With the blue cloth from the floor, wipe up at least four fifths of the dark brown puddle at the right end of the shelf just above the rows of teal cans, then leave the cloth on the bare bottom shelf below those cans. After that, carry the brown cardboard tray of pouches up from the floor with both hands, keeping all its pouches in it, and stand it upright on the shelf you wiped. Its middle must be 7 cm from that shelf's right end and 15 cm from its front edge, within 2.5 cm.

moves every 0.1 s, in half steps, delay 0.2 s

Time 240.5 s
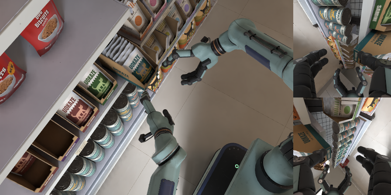C570 R523746360425564483566570472090t500443677i515555678m485556678e609661301 L502746328484564575447430548090t500557676i515445678m485445678e498691189

R465512477500500498500 L501508540500500500500e490514543
R462506497 L484504530e488518529
R462502513 L471502524e485522520
R461500521 L462500525e483524520
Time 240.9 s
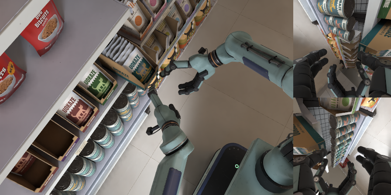C570 R516748354425564483566570472090t500443677i515555678m485556678e606661298 L504748336484564575447430548090t500557676i515445678m485445678e496693197

R458498527 L456500527e483526520
R454500530 L452500528t500502501e483526522
R454500530 L452500530e483528524
R454500530 L452500530e483528524
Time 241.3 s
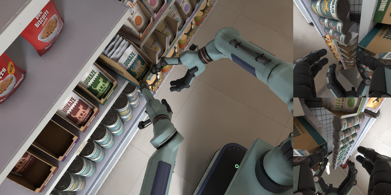C570 R507748360425564483566569472089t500444677i515555678m485556678e597665301 L495748341484564575447430548088t500556676i515445678m485445678e493698201

R454500528t500498500 L454500528e484528526
R454502530 L454500528t500503500e486528526
R452500530 L454500528e488528527
R454500530 L456500529e490526527
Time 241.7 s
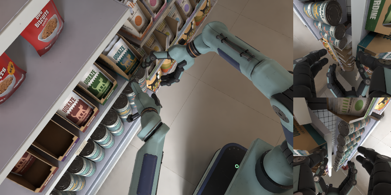C570 R497748366425564483566569472089t500444677i515555678m485556678e589670306 L485748347484564575447431549089t500556677i515445678m485445678e489704207

R458500527 L458500527e492524527
R467500520 L467500520e493520521
R483500510t500498500 L483500510
hold
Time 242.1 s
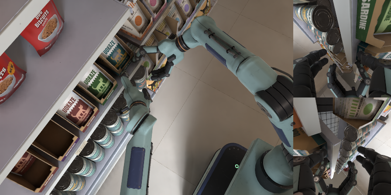C570 R489748371426564483566569472090t500443677i515555678m485556678e582675310 L477749353485564575447431549090t500557677i515445678m485445678e488709212

Rt500498500
hold
R504498499 L504498497
R519496492 L516496486
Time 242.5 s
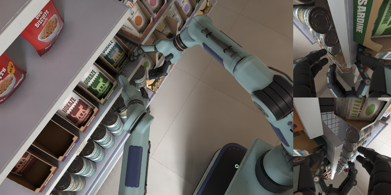C570 R488748372425564483566569472090t500443677i515555678m485556678e581675310 L476749353484564575447430548090t500557677i515445678m485445678e487710212

R538492487 L530492472t500499500
R559488482t500501500 L540488453
R577488484 L547488438e514460439
R590486492 L546486423e518458426
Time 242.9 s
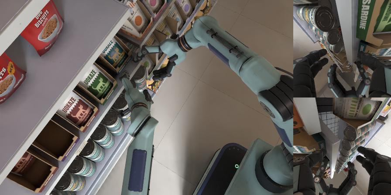C570 R496747369425564483566570472091t500442677i515555678m485556678e588671308 L482747347484564575447430548090t500558677i515445678m485445678e489705206

R595488500 L541488417e521460420
R590488504 L533488416e523464420
R576490506 L524492426e521472430
R558494508 L517494444e519480448
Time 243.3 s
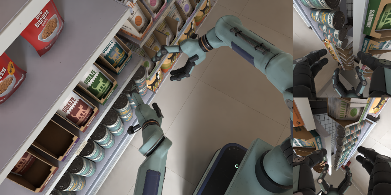C570 R517744369425564483566570472090t500443677i515555678m485556678e602664307 L491744328484563576447430548090t500557677i515445678m485445678e494696189

R538496505 L511496463e513488465
R518498502 L506496483e506496485
hold
hold
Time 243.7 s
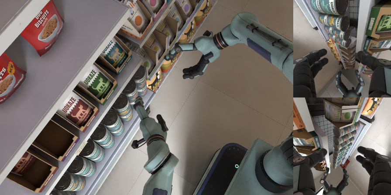C570 R524743370425564483566570472090t500443677i515555678m485556678e608662307 L493743322484564575447430548090t500557677i515445678m485445678e497692181

hold
hold
hold
hold
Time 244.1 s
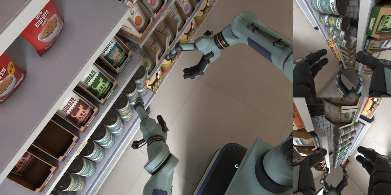C570 R524743370425564483566569472090t500443677i515555678m485556678e608662307 L493743322484564575447430548090t500557677i515445678m485445678e497693181

hold
hold
hold
hold
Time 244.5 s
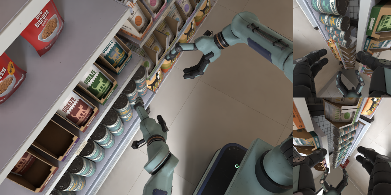C570 R524743370425564483566569472090t500443677i515555678m485556678e608662307 L493743322484564575447430548090t500557677i515445678m485445678e497693181

hold
hold
hold
hold
